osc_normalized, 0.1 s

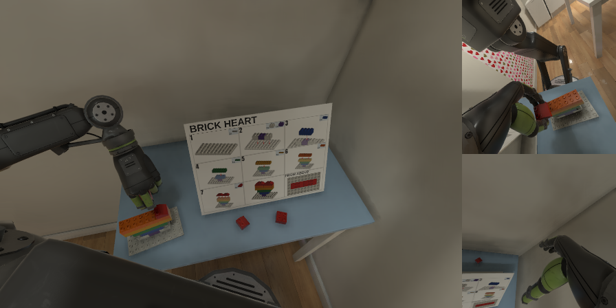R 585 -109 550, -1 0 -100, 100 0 -1, 96, tips 15 -12 123, 21 106 124, 4 106 125, -13 107 122, -28 104 102. L 259 288 165, 1 0 -100, 70 72 1, 27, tips 16 -25 124, 24 -66 126, 7 -68 125, -10 -43 56, -22 -42 51. Base. Camera 95 20 652, 58 15 -80, 25 -97 0

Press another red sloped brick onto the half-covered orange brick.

[-0.002, -0.002, 0.001, 0.000, 0.000, 0.000, -1.00, 0.000, 0.000, 0.000, 0.000, 0.000, 0.000, 0.000, 0.000, 0.000, 0.000, 0.000, 0.000, 0.000, 0.000, 0.000, -0.049, -0.011, -0.034, -0.004, 0.003, -0.061, 0.75, 0.000, 0.000, 0.000, 0.000, 0.000, 0.000, 0.000, 0.000, 0.000, 0.000, 0.000, 0.000, 0.000, 0.000, 0.000, 0.000, 0.000, 0.000]
